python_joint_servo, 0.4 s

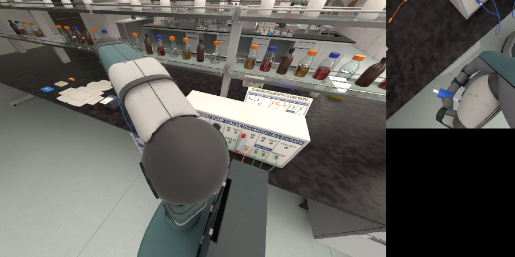R joints 31 -15 106 54 140, 463 -231 1286, 92 -10 -39, -40 -36 -84, 1, tips 19 34 106, 19 56 108, 7 45 63. Torso joints 606. Base. Head -66 46. Camera -27 99 1559, 29 -64 -72, -91 -41 0
arm.servo_j([0.541, -0.268, 1.855, 0.943, 2.443])
arm.gripper.move(0.001)
arm.move_thumb(0.019, 0.034, 0.106)
arm.move_index(0.019, 0.056, 0.108)
arm.move_middle(0.007, 0.045, 0.063)
torso.move(0.606)
base.move(0.000, 0.000, 0.000)
head.move(-1.149, 0.798)

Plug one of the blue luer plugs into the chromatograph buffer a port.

arm.servo_j([0.764, -0.250, 1.815, 1.096, 2.497])
arm.gripper.move(0.000)
arm.move_thumb(0.021, 0.051, 0.096)
arm.move_index(0.022, 0.039, 0.096)
head.move(-1.147, 0.798)
